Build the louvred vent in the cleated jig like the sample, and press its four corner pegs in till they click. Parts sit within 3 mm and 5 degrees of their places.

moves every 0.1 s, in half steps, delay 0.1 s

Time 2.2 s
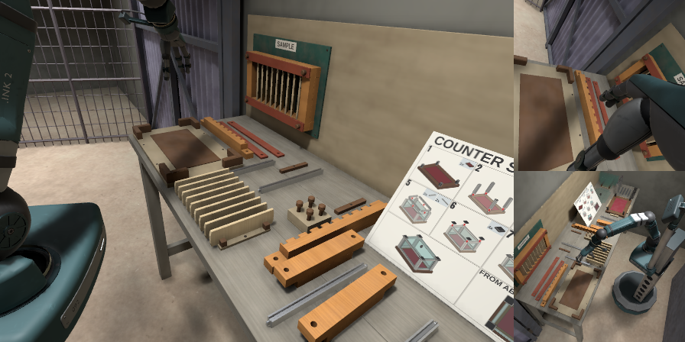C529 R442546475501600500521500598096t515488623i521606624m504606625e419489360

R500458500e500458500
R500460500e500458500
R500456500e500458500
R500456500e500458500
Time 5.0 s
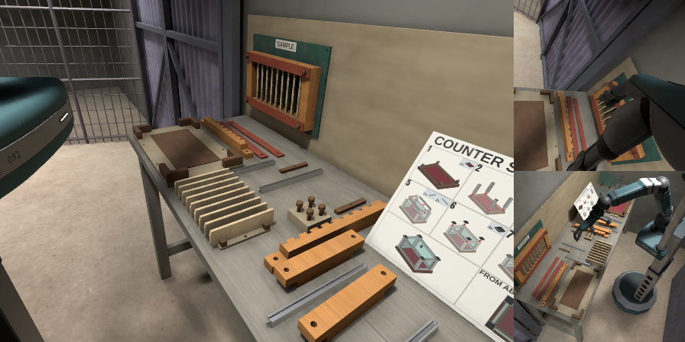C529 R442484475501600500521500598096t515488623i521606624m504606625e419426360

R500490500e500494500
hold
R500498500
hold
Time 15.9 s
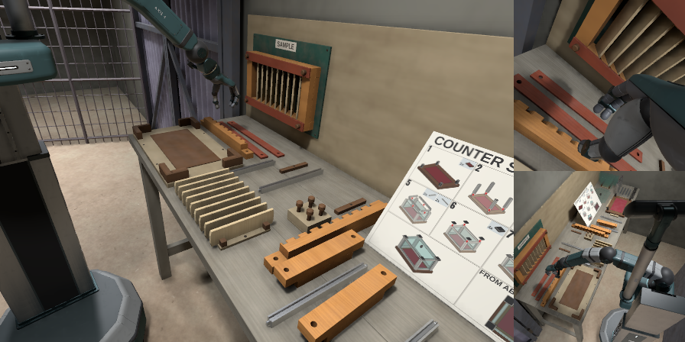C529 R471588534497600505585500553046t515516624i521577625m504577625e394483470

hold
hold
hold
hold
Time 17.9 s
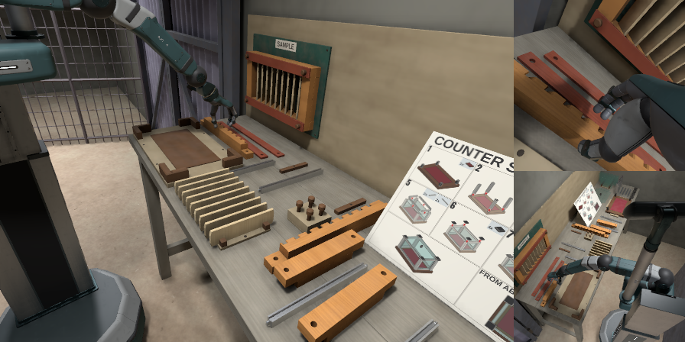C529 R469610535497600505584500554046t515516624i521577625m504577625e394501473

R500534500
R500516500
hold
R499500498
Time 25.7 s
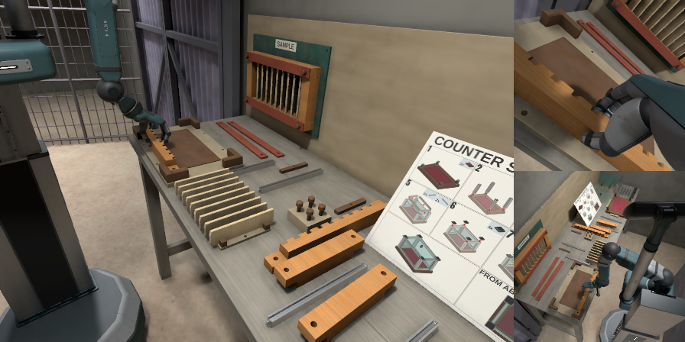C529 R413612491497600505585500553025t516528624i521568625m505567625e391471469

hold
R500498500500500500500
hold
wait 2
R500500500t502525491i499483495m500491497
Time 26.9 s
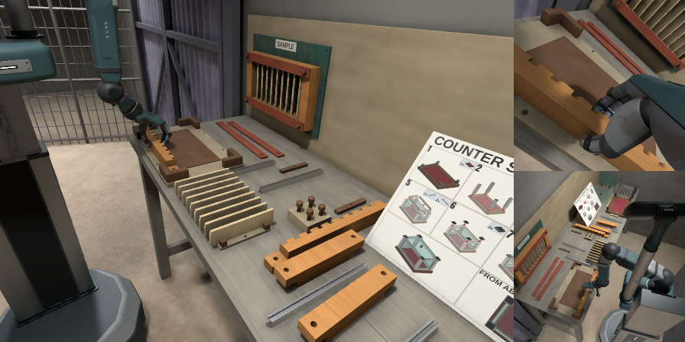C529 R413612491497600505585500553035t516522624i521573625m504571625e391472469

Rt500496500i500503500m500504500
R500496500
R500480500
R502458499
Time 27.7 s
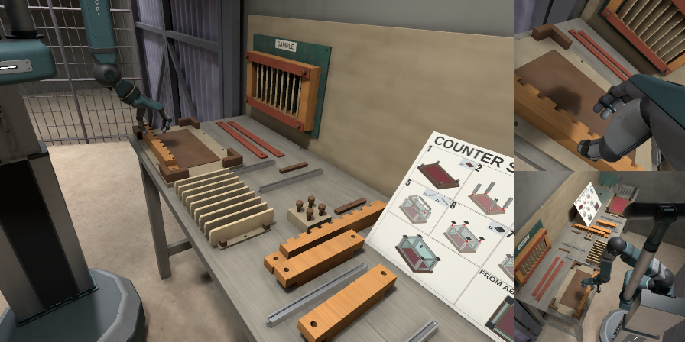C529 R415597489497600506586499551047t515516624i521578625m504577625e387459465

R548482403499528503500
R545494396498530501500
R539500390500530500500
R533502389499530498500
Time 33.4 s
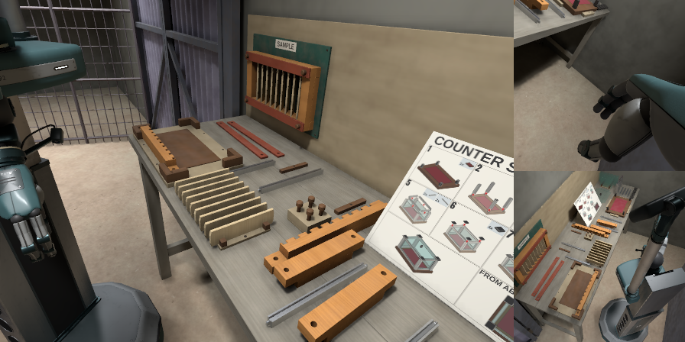C529 R414594347505600504555500417047t515516624i521578625m504577625e401456350

B536503584
B537503584
B537503586
B537503586
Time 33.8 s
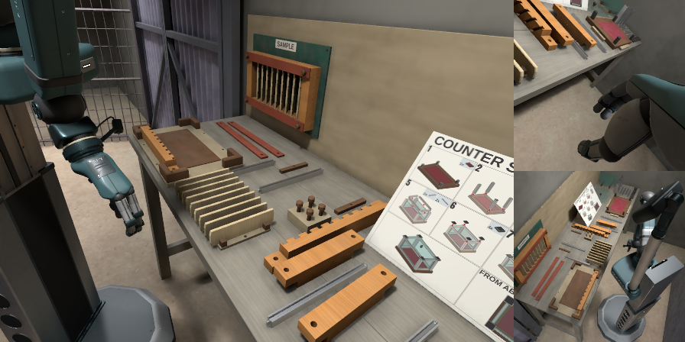C529 R443594363504600505574500433047t515516624i521578625m504577625e430456363

B538504588
B538504588
B537504586
B536503584
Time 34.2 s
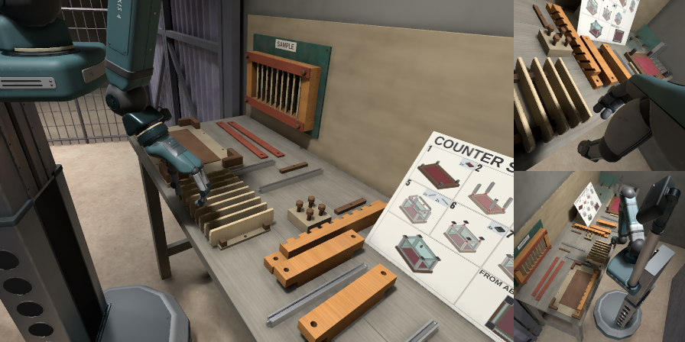C529 R469594387503600506589500455047t515516624i521578625m504577625e456456384

B536503582
B536503582
B535503581
B533503578
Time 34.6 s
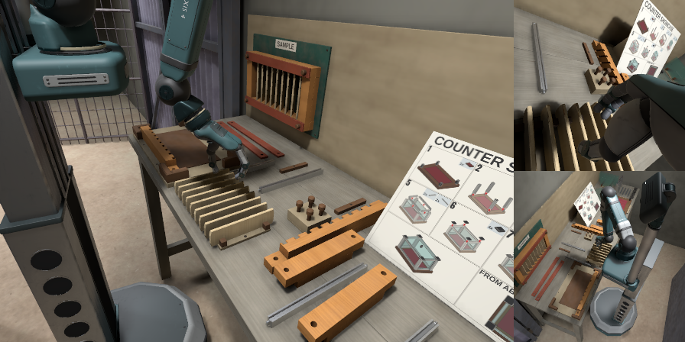C529 R486594416501600506598500478047t515516624i521578625m504577625e475456409

B532503575
B531503571
B530503567
B527503562
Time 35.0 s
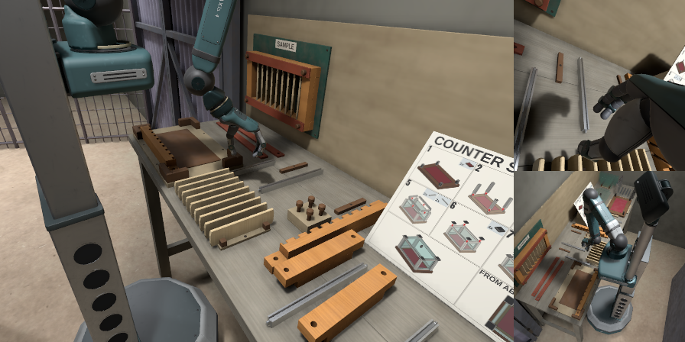C529 R496594444500600506600500501047t515516624i521578625m504577625e486456436

B525503558
B523502554
B522502548
B520502543
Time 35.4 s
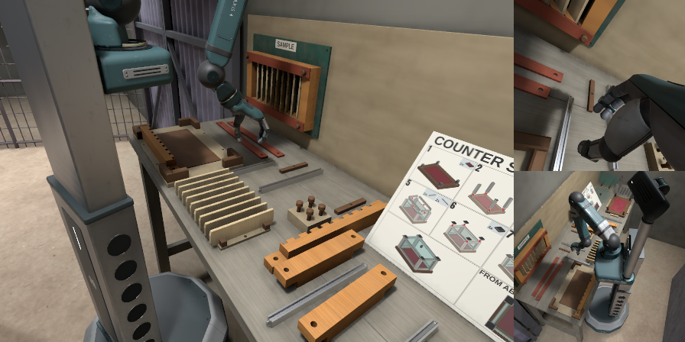C529 R498594468499600506598500518047t515516624i521578625m504577625e490456458

B517502539
B514502533
R499500498 B512502528
B510501523
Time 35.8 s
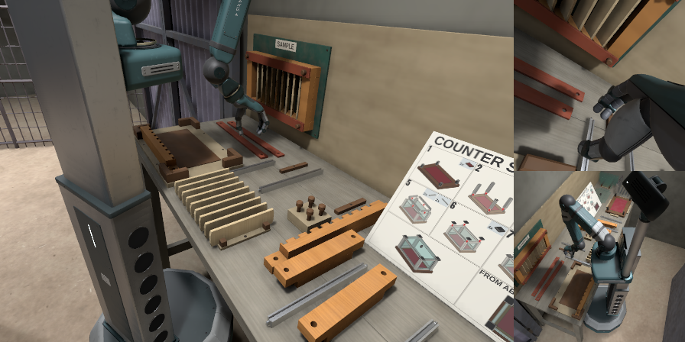C529 R498594483498600506596500529047t515516624i521578625m504577625e491456474

B508501517
B505501512
R499498498 B502501507
hold
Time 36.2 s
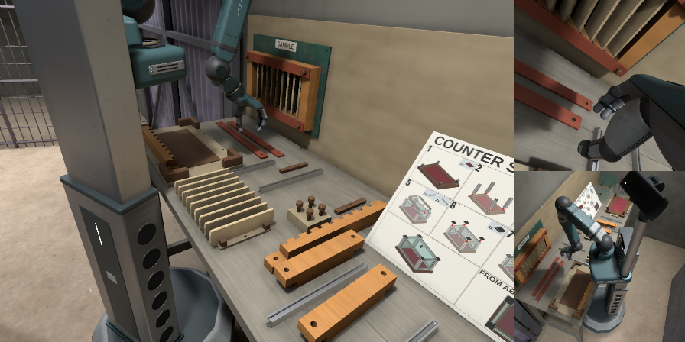C529 R498594489498600506594500533047t515516624i521578625m504577625e491456481

hold
hold
hold
hold
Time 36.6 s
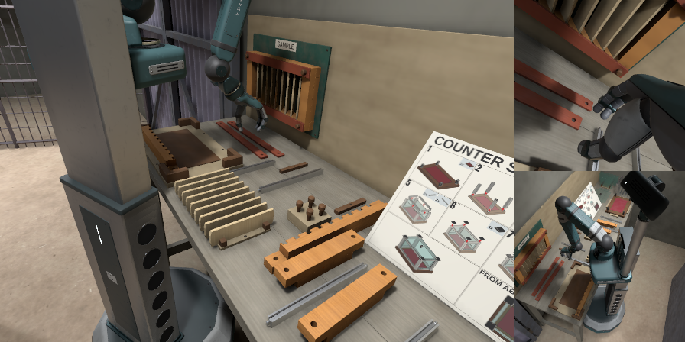C529 R497594489498600506594500534047t515516624i521578625m504577625e491456481

hold
R501500498500502500500 B500500500
R513500486500506500500
R528500472500514500500
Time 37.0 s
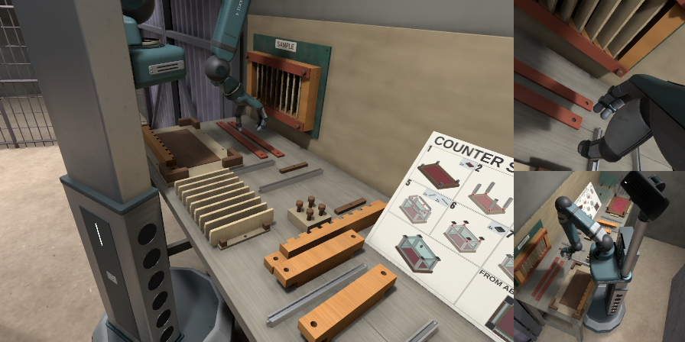C529 R498594489498600506594500533047t515516624i521578625m504577625e491456481

R544500452502522500500
R553500433502530500500
R553500417502534500500
R547500406502536500500
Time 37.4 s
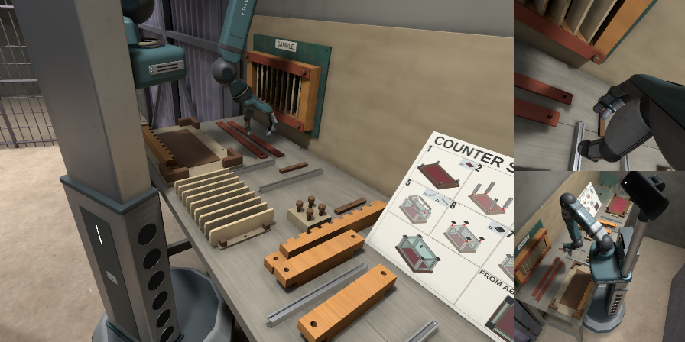C529 R507594478499600508599500516047t515516624i521578625m504577625e494455472

R535500399502536500500
R525500395502536500500
R515500393502536500500
R504500392502536500500
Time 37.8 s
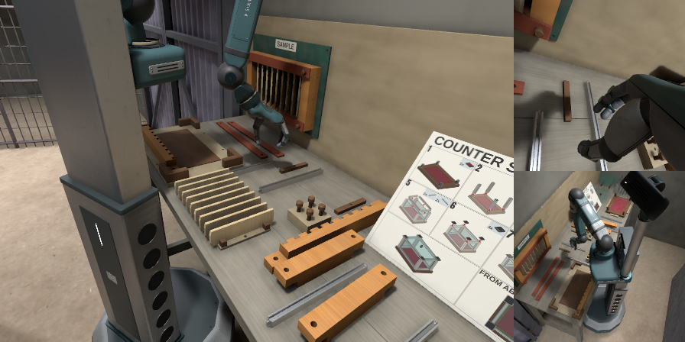C529 R514594458501600510599500489047t515516624i521578625m504577625e497455455

R495500390500536500500
R489500391500536500500
R481500391502536500500
R475500393502536500500
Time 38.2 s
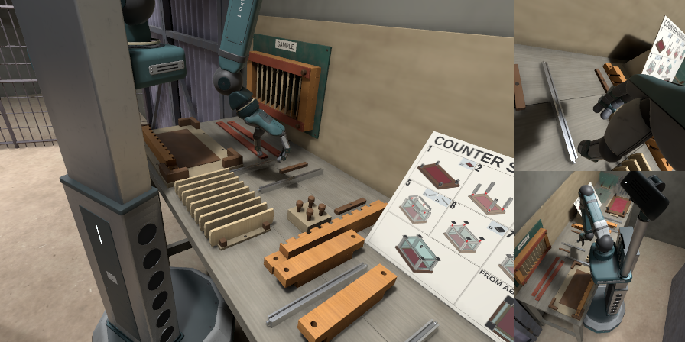C529 R513594436504599511593500463047t515516624i521578625m504577625e496455437

R471500394501536498500
R471500394500536498500
R475500393500536500500
R483500391502534500500
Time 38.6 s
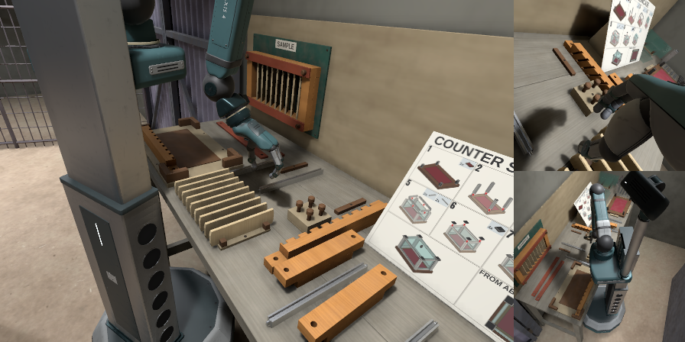C529 R508595414508599510580500440047t515516624i521578625m504577625e490455420

R495500390500530500500
R505500389500526498500
R512500390500524498500
R513500394500520500500
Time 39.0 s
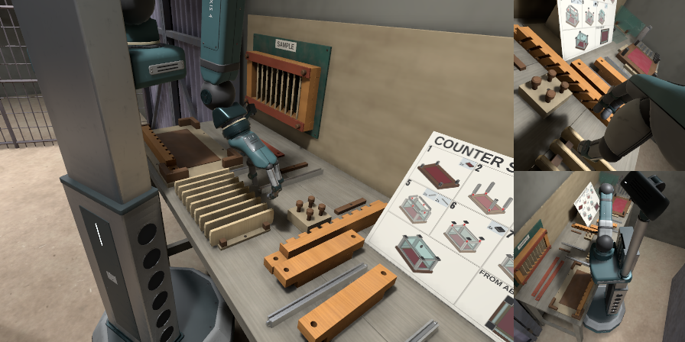C529 R508595392511599510565500424047t515516624i521578625m504577625e482455407

R510500401500518500500
R506498410500516500500
R502498432500512498500
R499500453498508499500
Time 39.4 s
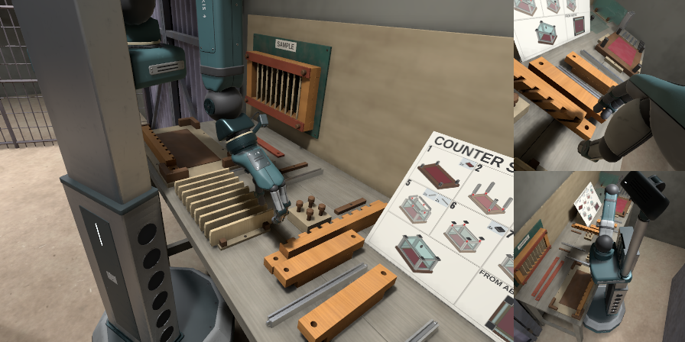C529 R511594372512599509555501417047t515516624i521578625m504577625e476456400

R498500476
R498500492
R498500500500500500500
hold
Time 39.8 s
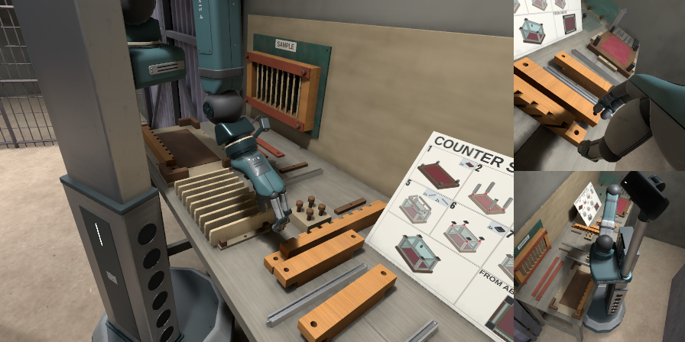C529 R511595368513599508553500415047t515516624i521578625m504577625e475456398

R500504500
R500520500
R499542502
R499566502
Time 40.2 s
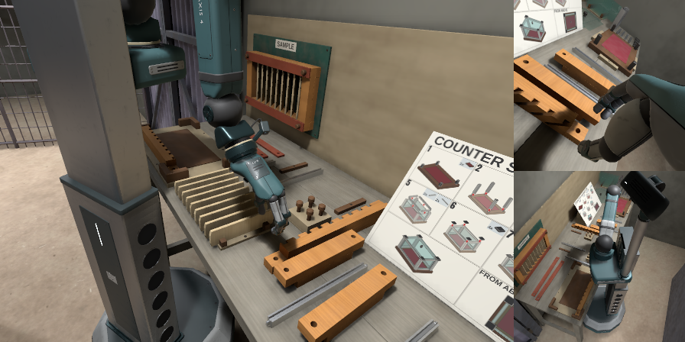C529 R510597368513599508553500415047t515516624i521578625m504577625e475458397

R499580502
R501570504
R505550505
R513528509501500498500
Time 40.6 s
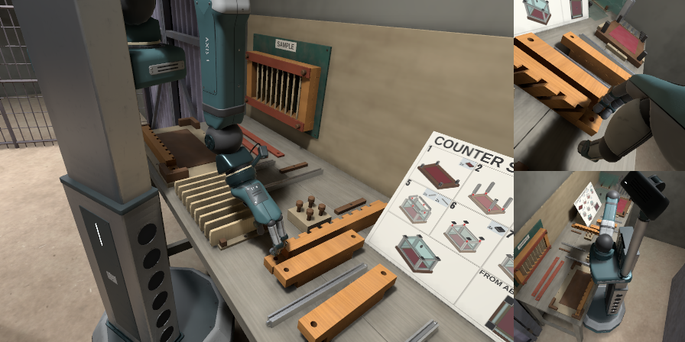C529 R511612369513599508553500415047t515516624i521578625m504577625e480472393

R519510512501500496500
R522500513501500496500
R520500514503500497500
R520500514503500497500
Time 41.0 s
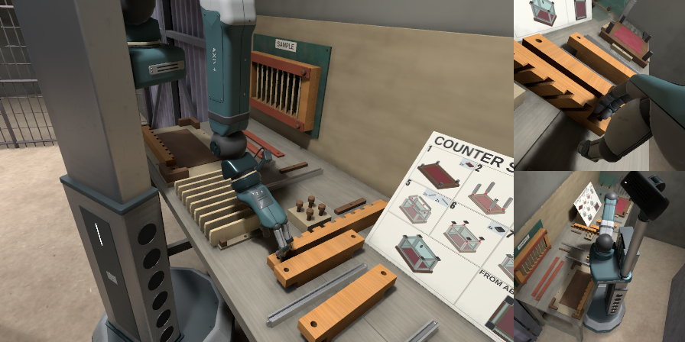C529 R514614371515598509553500415047t515516624i521578625m504577625e482476393

R517500510
R510500508i500499500
hold
hold
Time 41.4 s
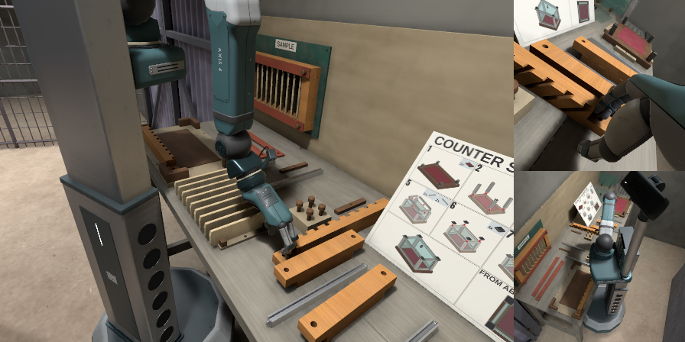C529 R517615373516598511553500415047t515516624i521577625m504577625e484476395

hold
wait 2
R500496500
R498480499
R498460499
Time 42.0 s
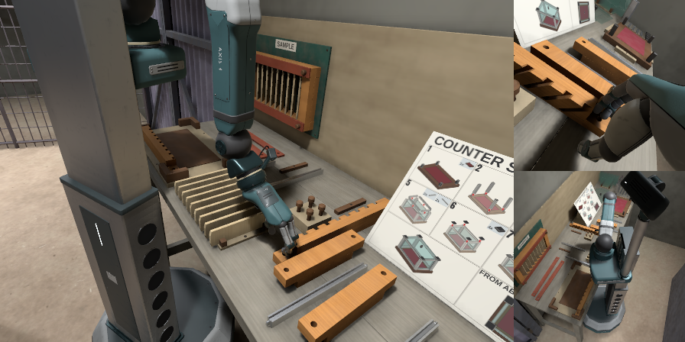C529 R517614373516598511553500415046t515516624i521577625m504577625e484476395

R507436502500500498500
R521420509501500498500i500501500
R548426517504500493500
R574442523507500488500
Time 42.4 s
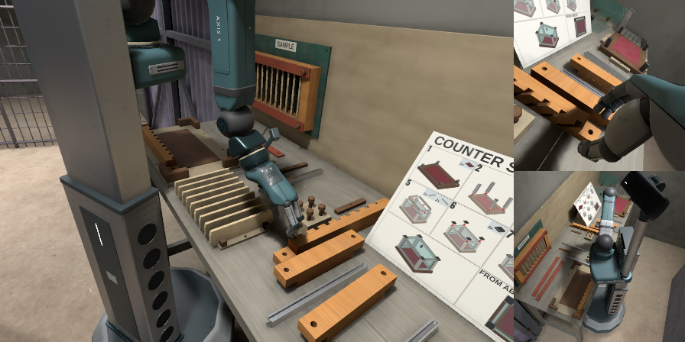C529 R520600374518598511553500415046t515516624i521577625m504577625e482464399

R590464529509500485500
R597478534509500485500
R598484539509500485500
R597486544510500483500
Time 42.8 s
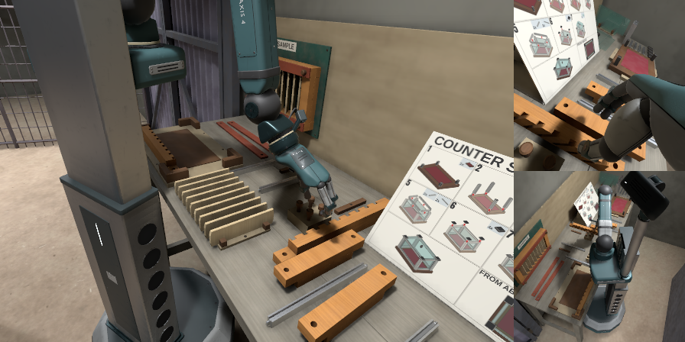C529 R539593380528595517553499415047t515516624i521578625m504577625e485459407

R593492551510500483500
R587504551511500485500
R563534538508500490500
R537560524504500493500
